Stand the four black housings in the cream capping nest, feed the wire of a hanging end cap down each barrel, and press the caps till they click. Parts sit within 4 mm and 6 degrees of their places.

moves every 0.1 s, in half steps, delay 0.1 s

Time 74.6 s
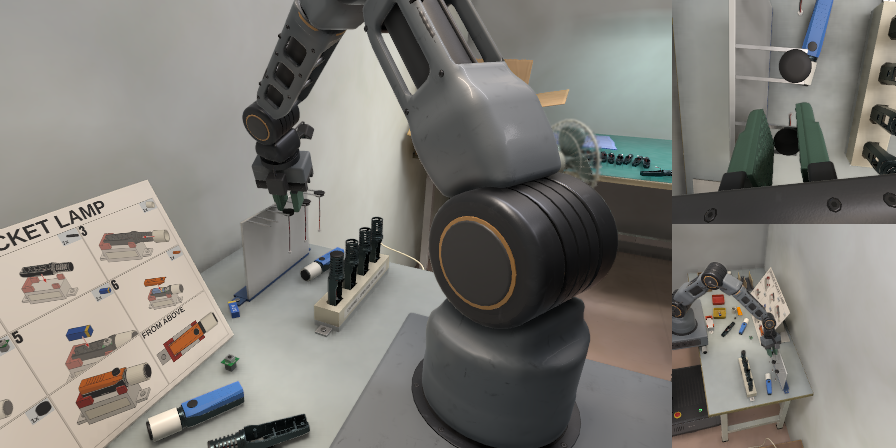C523 R476579451509592537598499478021e509481376

hold
hold
R504500499
R511500494
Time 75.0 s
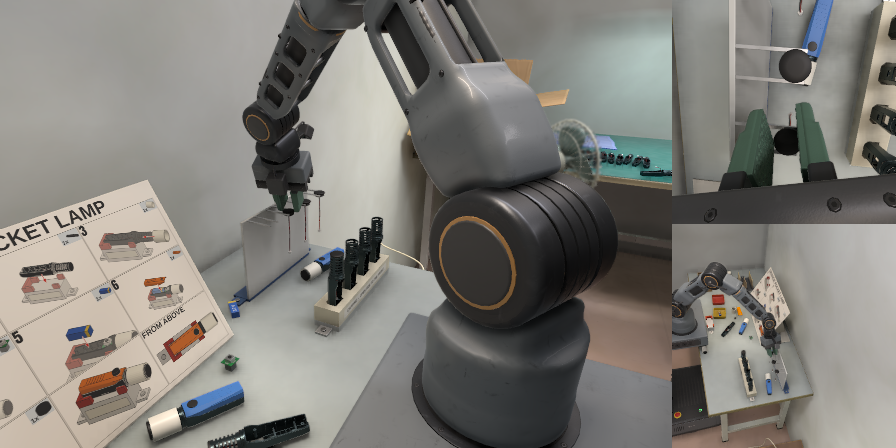C523 R476579451509592537598499478021e509481376

R520498490
R527496486
R535480480
R543462478
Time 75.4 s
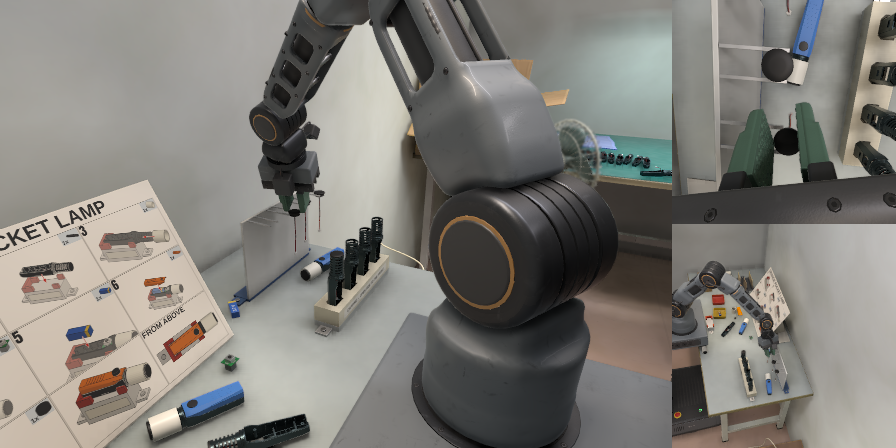C523 R480579449509592537598499478021e511479374

R550438475
R555426471
R564432465
R569444461
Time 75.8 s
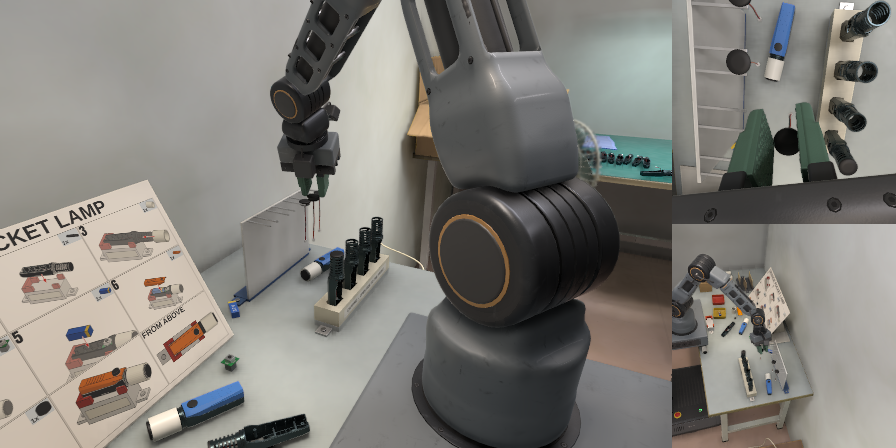C523 R491565443509592537598500478021e522469361

R564464465
R553484471
R536498482
R522502490
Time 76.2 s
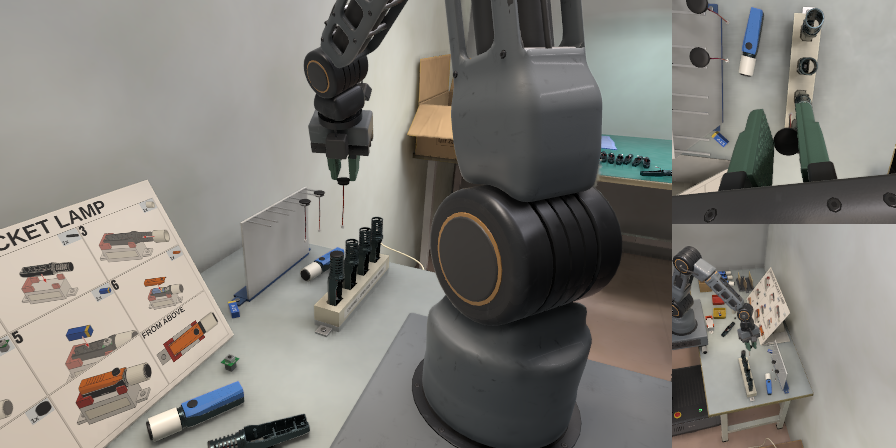C523 R503559437509592537598500478021e528466353

R509502496
hold
hold
R500514500
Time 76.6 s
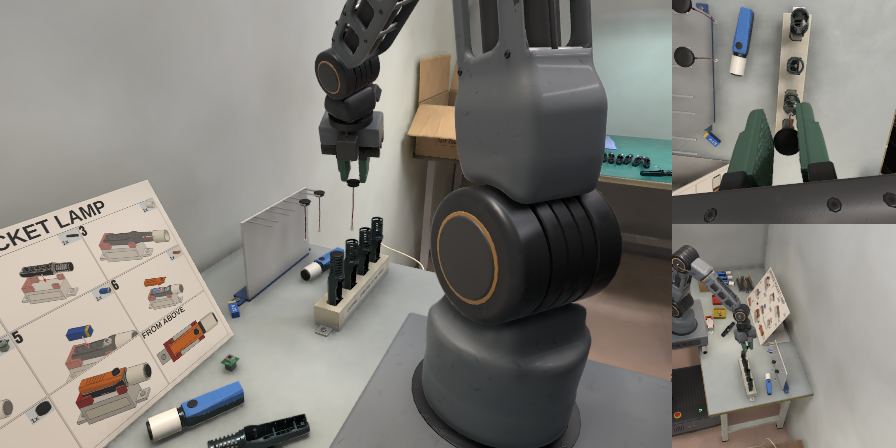C523 R506559435509592537598499478021e529465352

R500530500
R498544501
R498552501
R500562500
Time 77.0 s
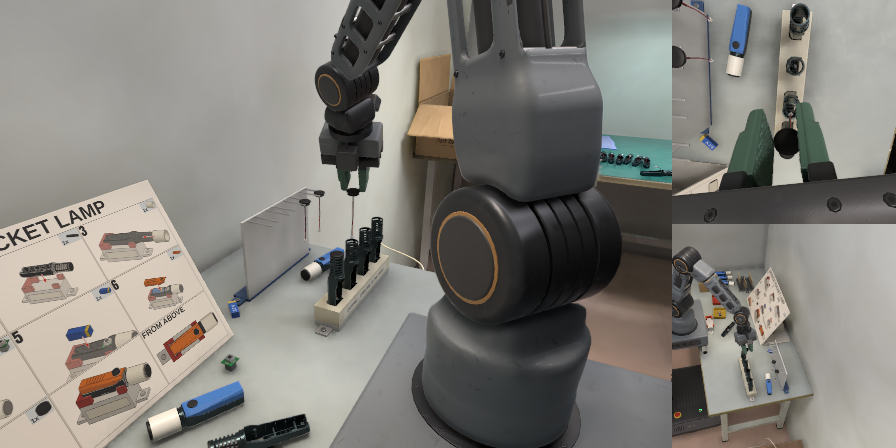C523 R506566435509592537598499478021e527467357

R498566501
R498564501
R500556500
R500540500
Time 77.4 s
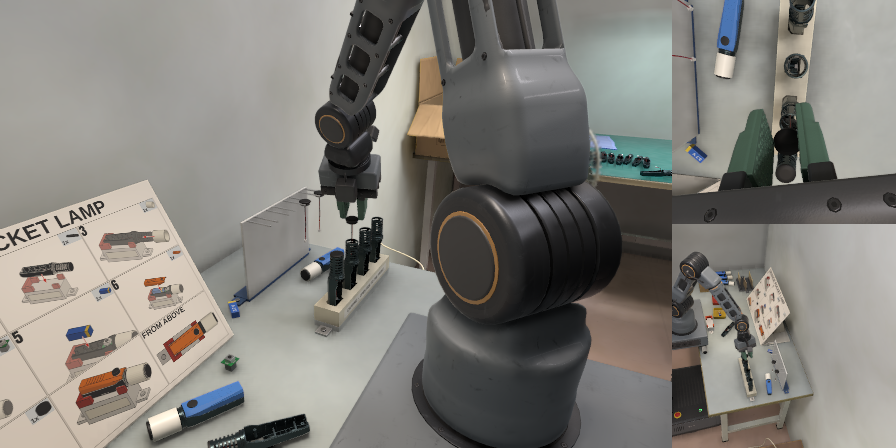C523 R506580435509593537598499478021e523471365

R500524500
R500510500
hold
R500500500
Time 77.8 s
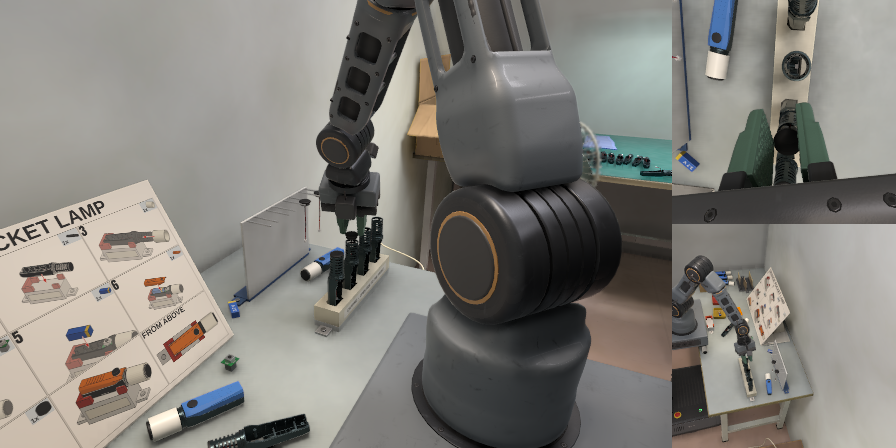C523 R506584435509593537598499478021e522472367

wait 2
R500506500
R500510500
R500512500
R500512500
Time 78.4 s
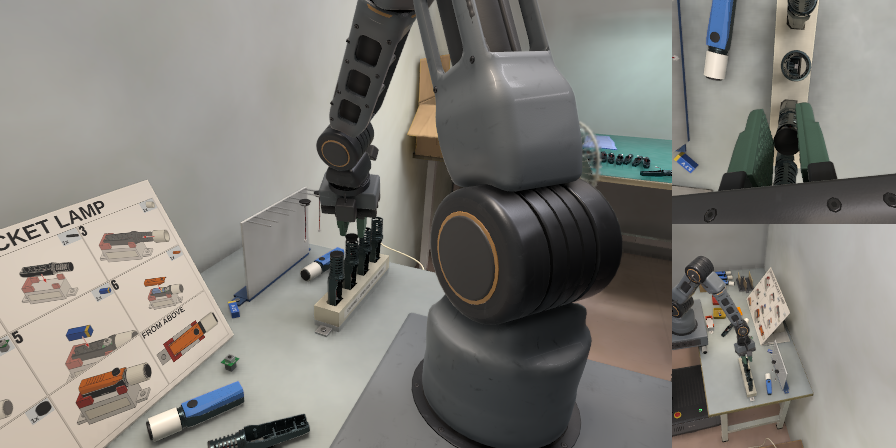C523 R506586435509593537598499478021e522473369

R500516500
R500518500
hold
R500514500
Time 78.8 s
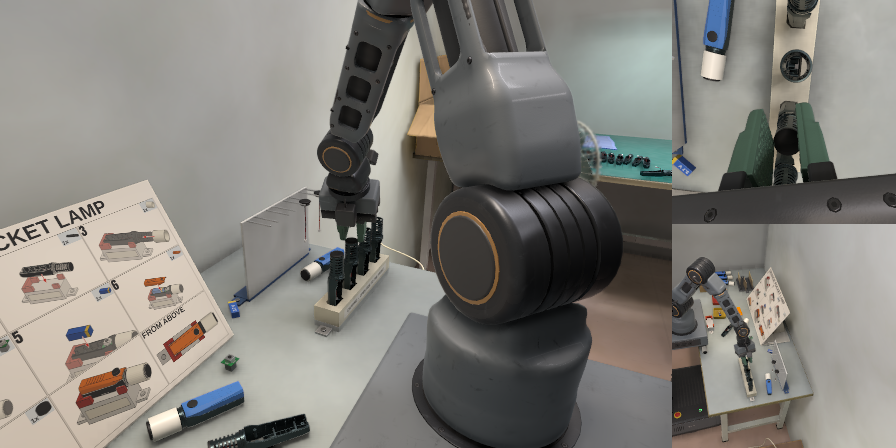C523 R506587435509592537598500478021e521473370

hold
hold
R500504500
R500496500
R501494502
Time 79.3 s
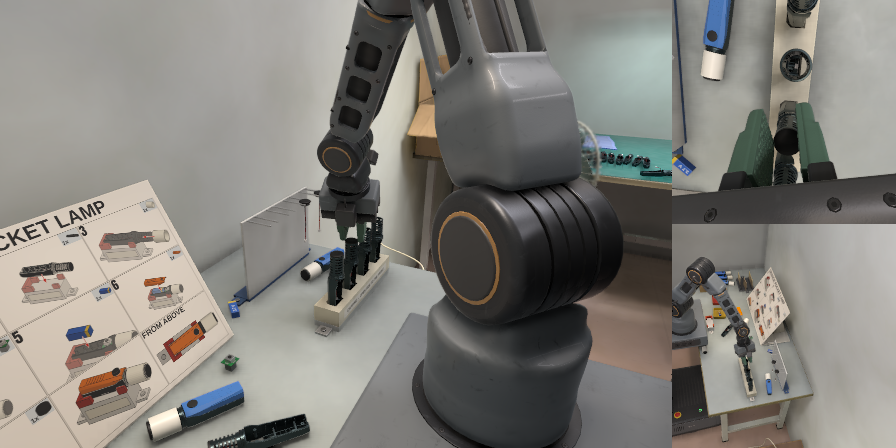C523 R506587435509592537598499478021e521473369

hold
hold
R500500500
R500500500500500500510
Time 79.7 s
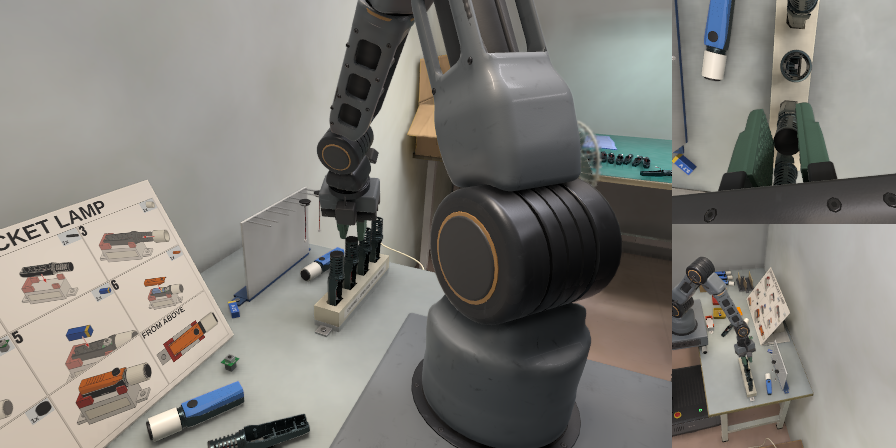C523 R506587435509593537598499478021e522473369

R500502500500500500509
R500506500
hold
hold
hold
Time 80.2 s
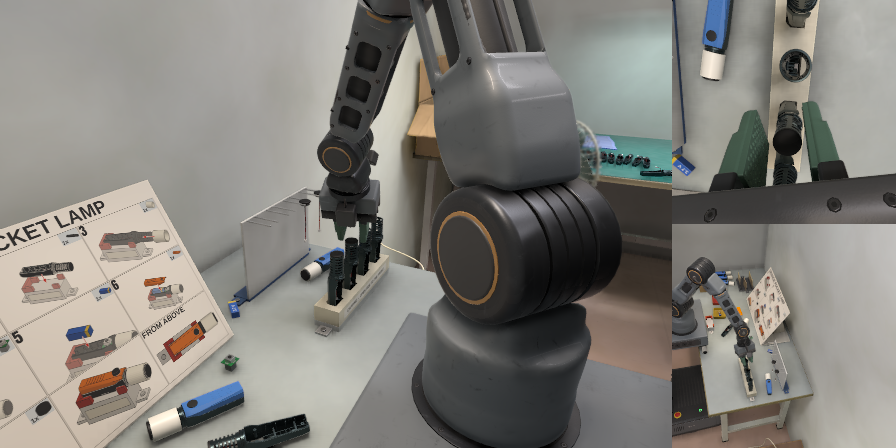C523 R506588435509593537598499478030e521473370

hold
hold
hold
hold
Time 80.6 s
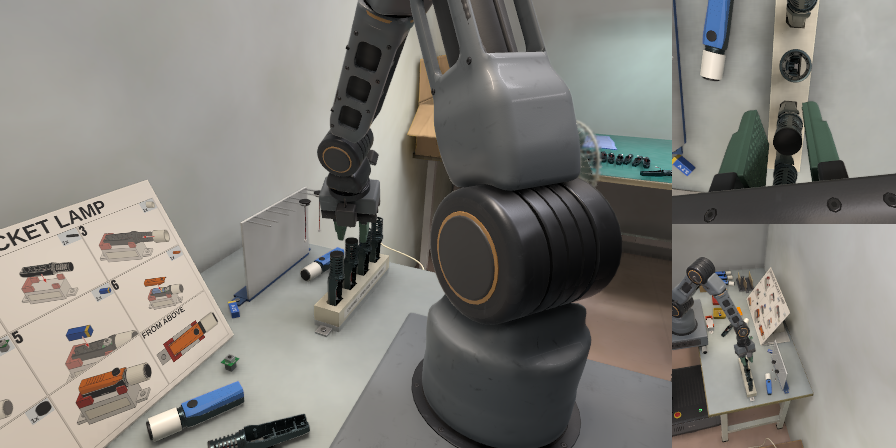C523 R506587435509593537598499478030e521473370

R496484506
R490466512
R473458536502500499500
R453460558504500499500
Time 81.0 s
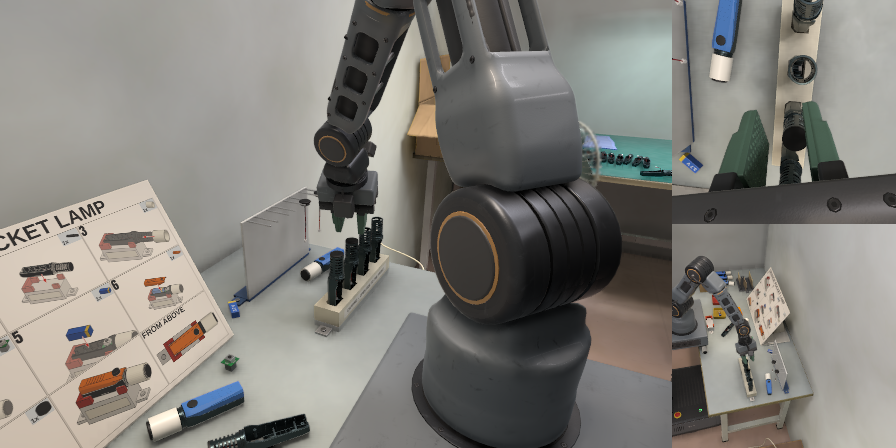C523 R503582439509592538598499478030e521472368

R442466573
R439472576502500499500
R439480576
R442490573502498499500
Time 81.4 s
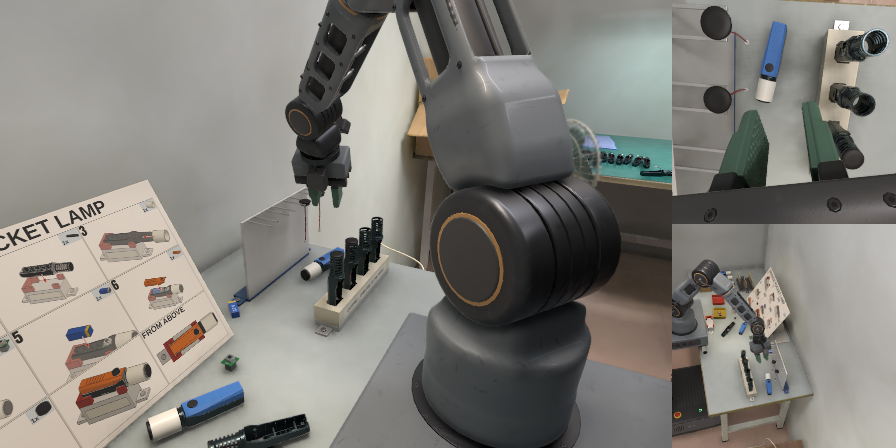C523 R492576453510592539597499478030e517476373

R454496560
R467502542503500501500
R482510522
R494520507
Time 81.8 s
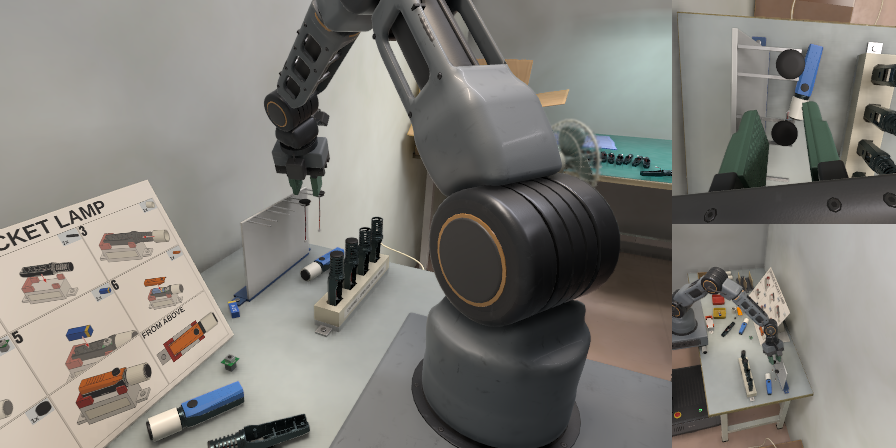C523 R483576464510591540598499478030e511484381

R500518500
R502512499
hold
hold
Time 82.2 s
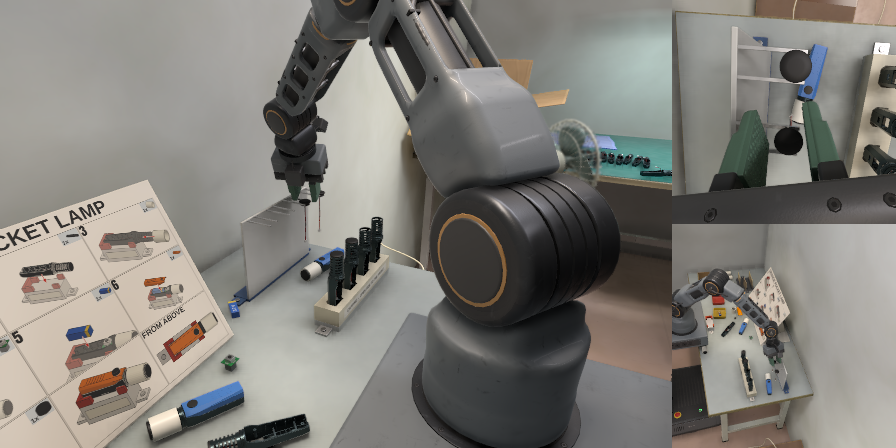C523 R483579464510591540598499478030e511485382

R500500500
hold
R500500500500500500486
hold
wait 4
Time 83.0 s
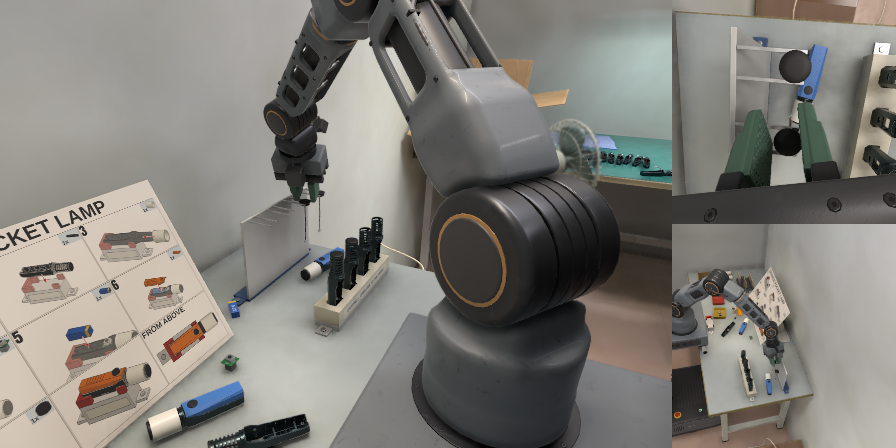C523 R483579464510591540598499478022e511485382

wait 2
R504500499
R509500495
R519498489
R527496486
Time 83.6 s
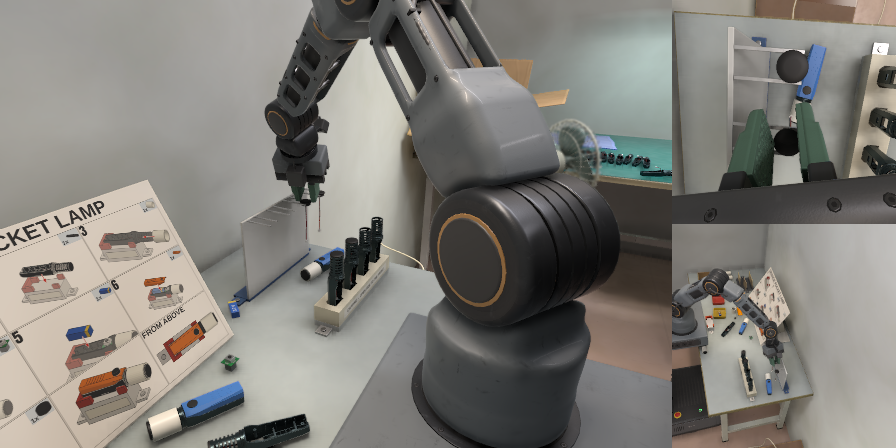C523 R484579463509591540598499478021e512484381

R536482482
R543462478
R551438472
R555426471
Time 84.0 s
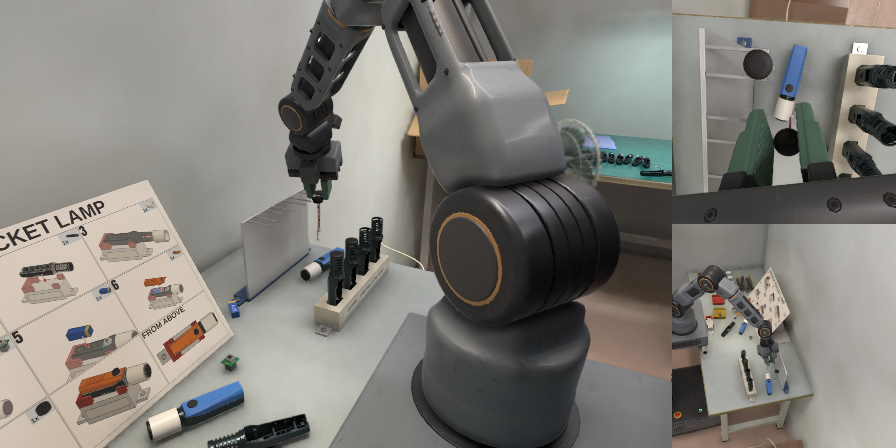C523 R491575460509591540598500478021e516480378

R565430467
R570444465
R565464467
R551484472
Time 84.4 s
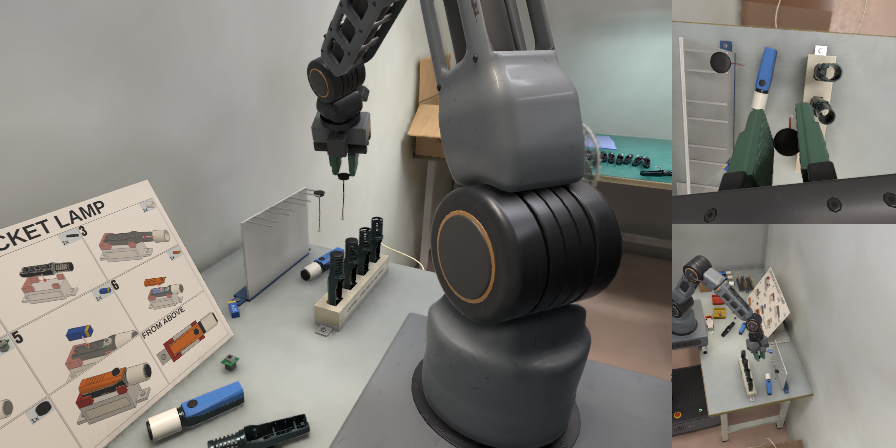C523 R504561453509591540598500478021e525471365

R536498482
R522502490
R509502496
hold
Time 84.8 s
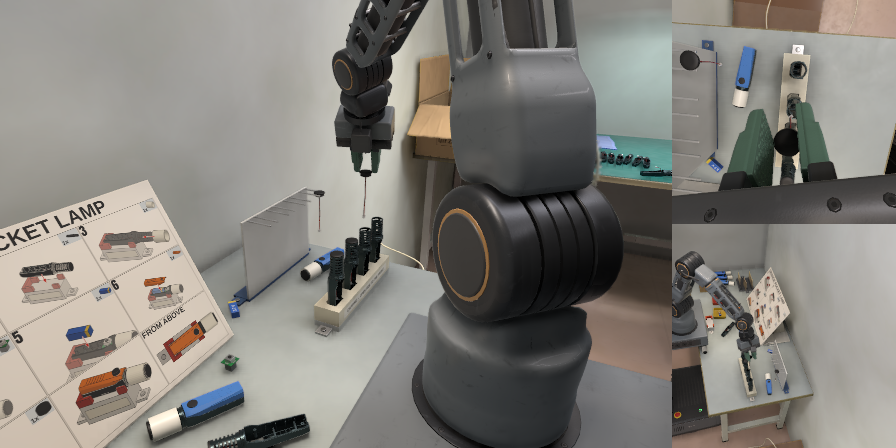C523 R513559449509591540598500478021e529468360

hold
R500514500
R500530500
R500544500
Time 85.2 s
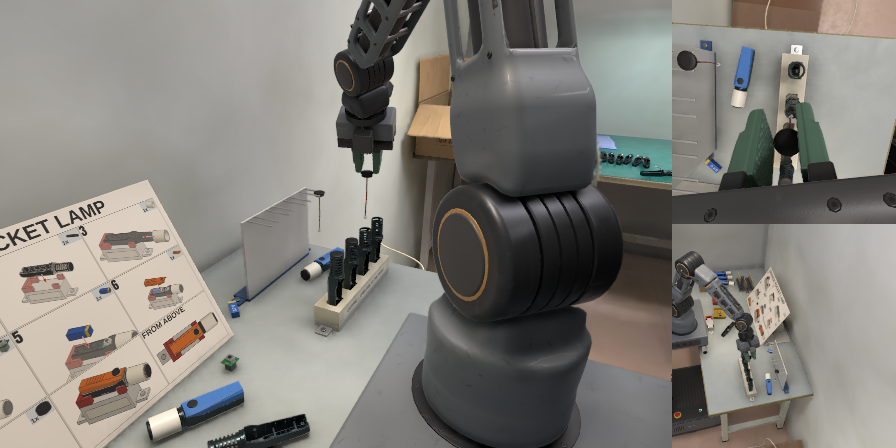C523 R513561449509591540598500478021e528469362

R498552501
R498562501
R497568499
R499564498
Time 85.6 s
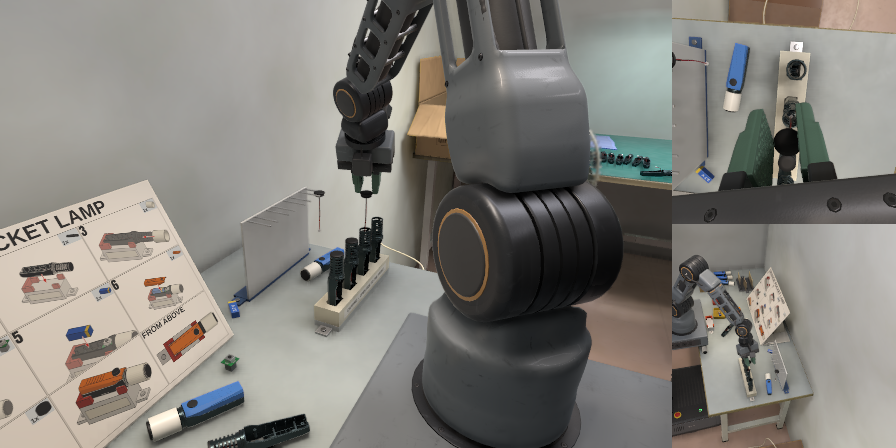C523 R513573449509591540598500478021e526472369

R499554498
R500540500
R500526500
R500512500
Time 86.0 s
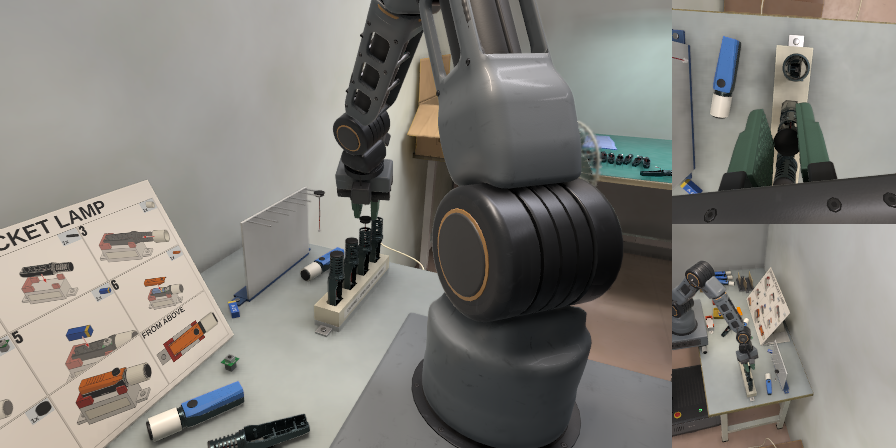C523 R513584449509591540598500478021e524475374

hold
hold
R500504500
R500510500
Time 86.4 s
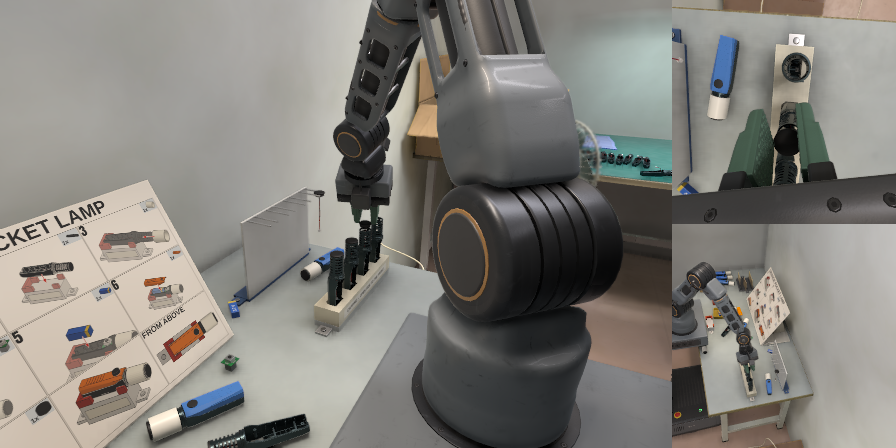C523 R513585448509591540598500478021e524475374

R500514500
R500512500
R502514499
R502516499
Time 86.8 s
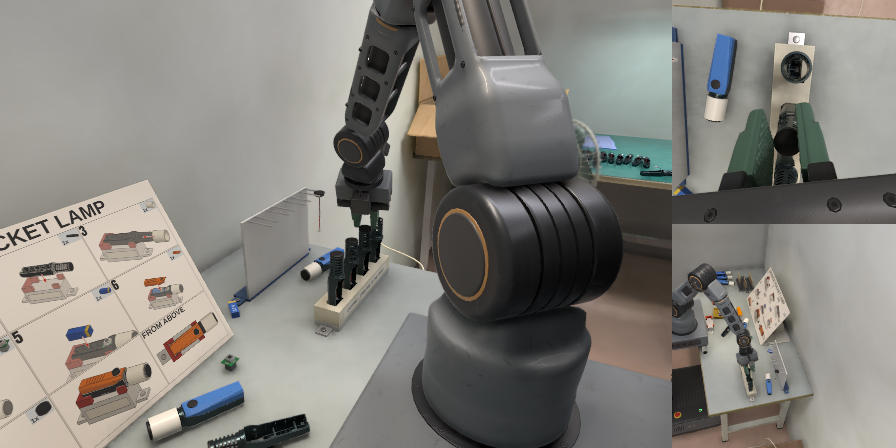C523 R513587449509591540598500478021e524476376

R500514500
R500514500
hold
hold
R500504500
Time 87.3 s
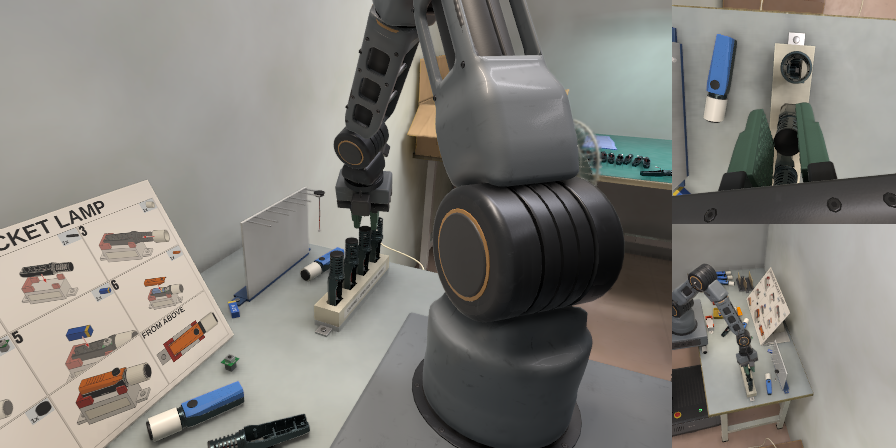C523 R513587448509591540598500478021e524477376

R500496500
R500494500
hold
hold
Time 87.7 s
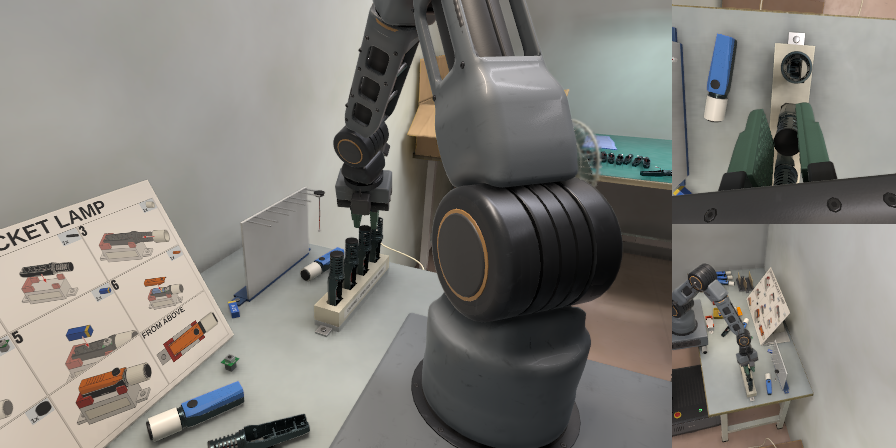C523 R513587448509591540598500478021e524476376

hold
R500502500500500500510
R500506500500500500509
hold
hold
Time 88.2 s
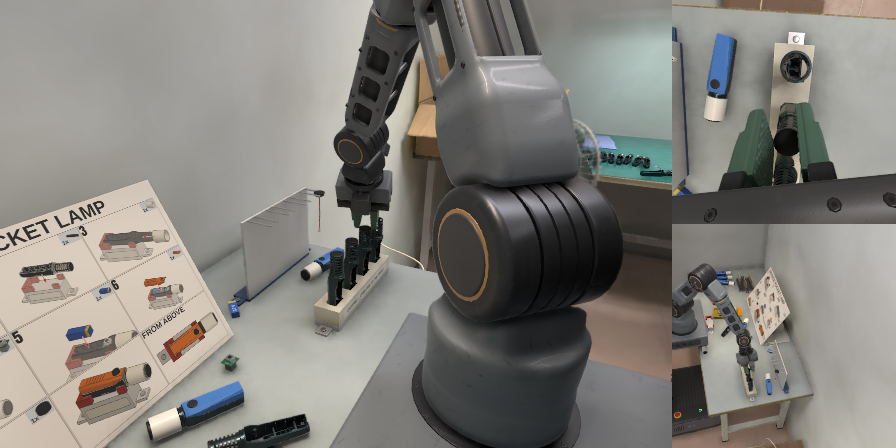C523 R513587448509591540598500478022e524477376

hold
hold
hold
hold
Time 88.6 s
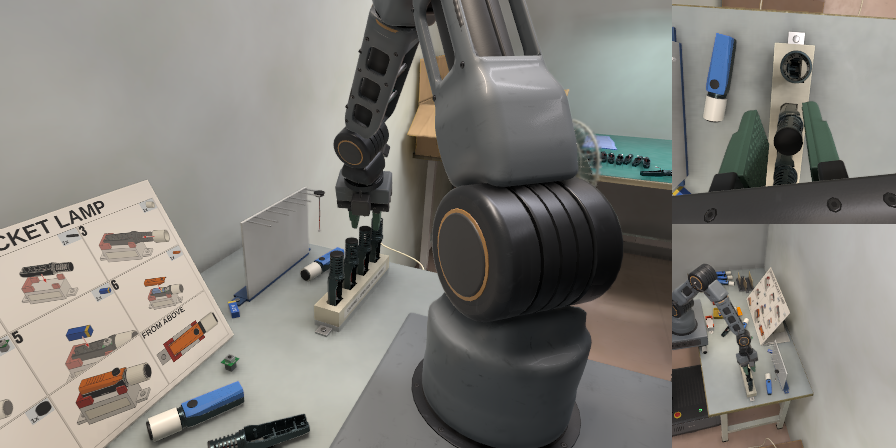C523 R513587448509591540598500478030e524477376

hold
hold
R498484505
R490466512
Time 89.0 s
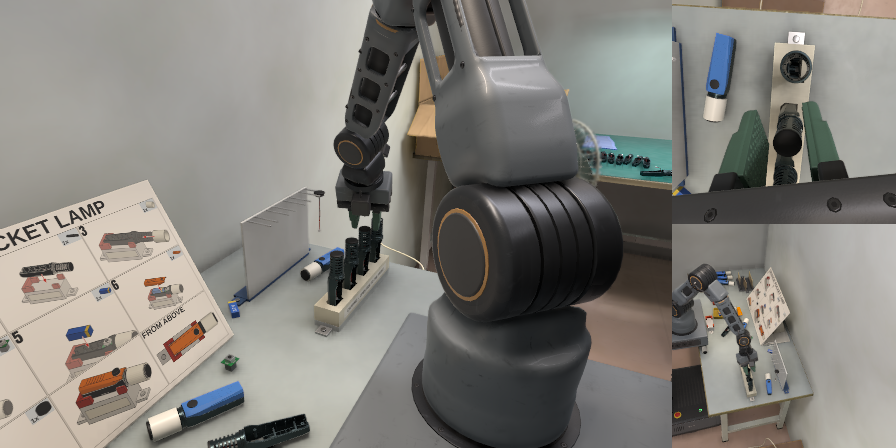C523 R513587448509591540598500478030e524477376

R471458537502500499500
R452460561
R442466573
R441472576502500499500
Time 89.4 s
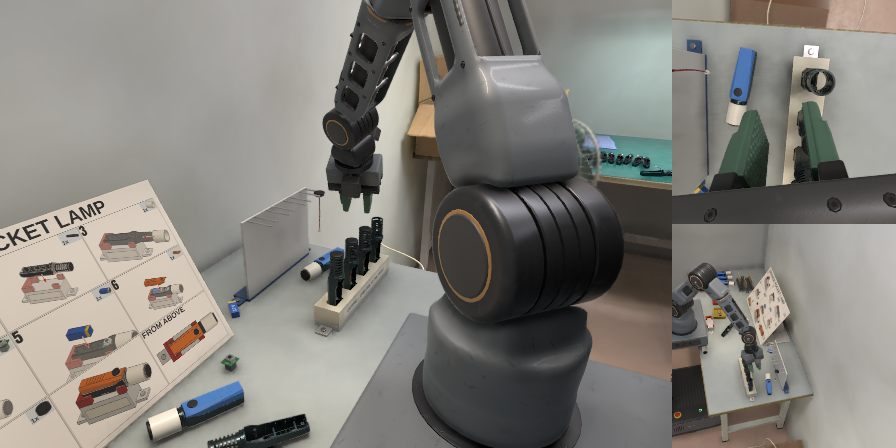C523 R507580456510591540598499478030e522477376

R439480576
R440488574
R454496560
R469502542
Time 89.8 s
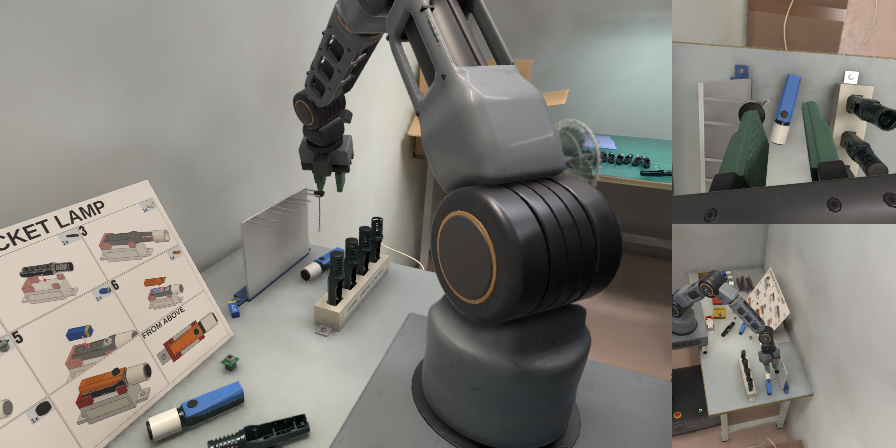C523 R492575474510591541597499478030e515487386

R484512521
R494518507
R500518500
R500512500
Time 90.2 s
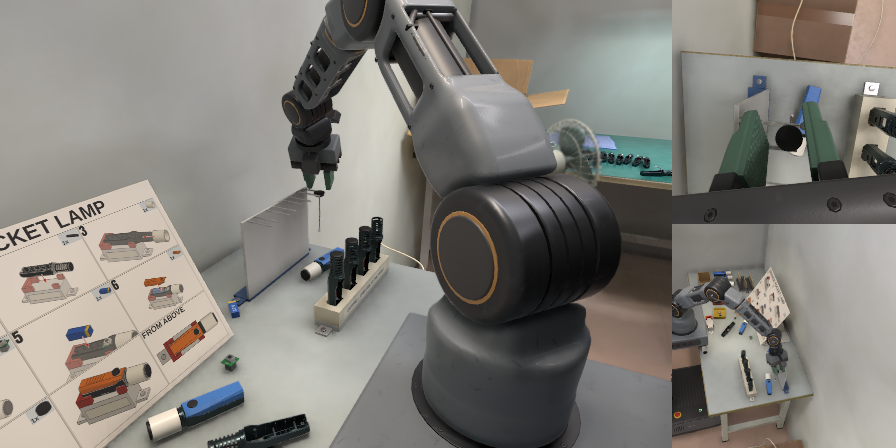C523 R489578478510591541598499478030e513491389

hold
hold
hold
R502500499500498500486
hold
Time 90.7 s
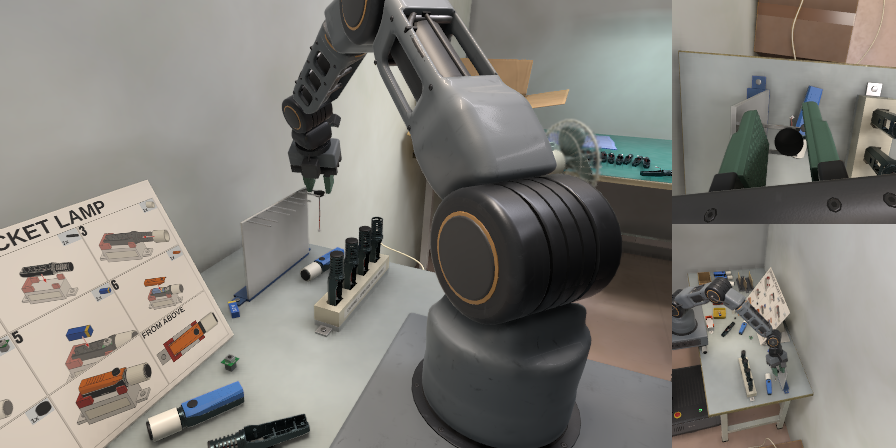C523 R489579478510591541598499478030e513491389

hold
hold
hold
hold
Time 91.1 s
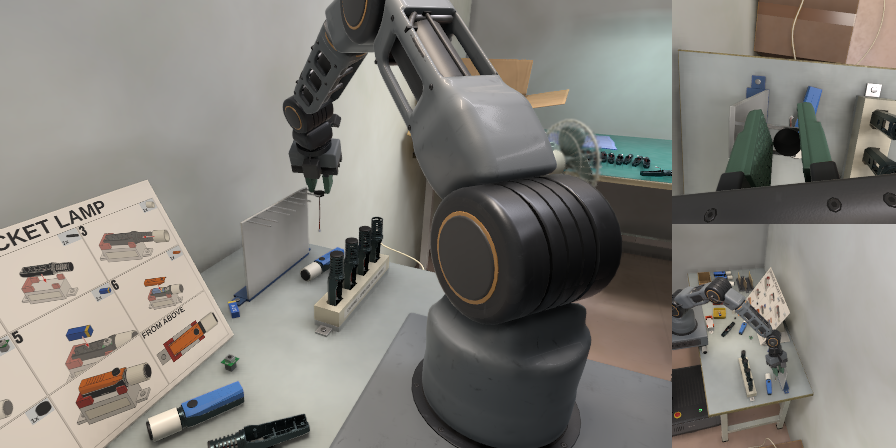C523 R490579478510591541598499479022e513491389

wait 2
R504500499
R509498495
R517498489
R527496486
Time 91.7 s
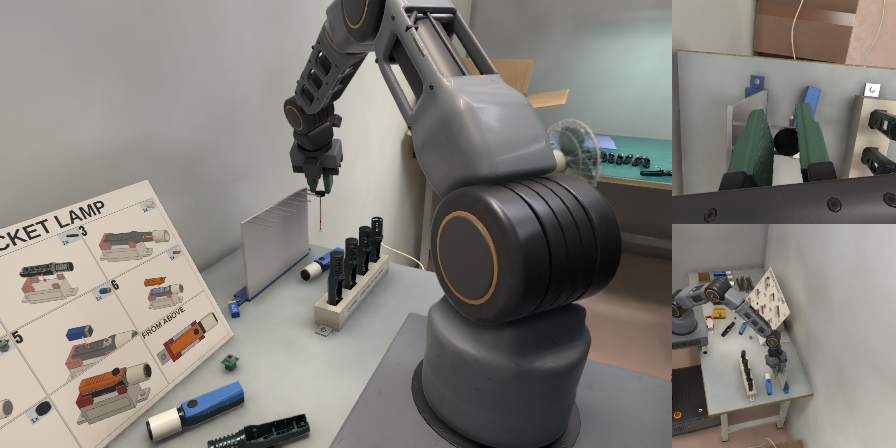C523 R490579477510591541598499479021e514490389

R536482482
R545462477
R551440472
R555426471
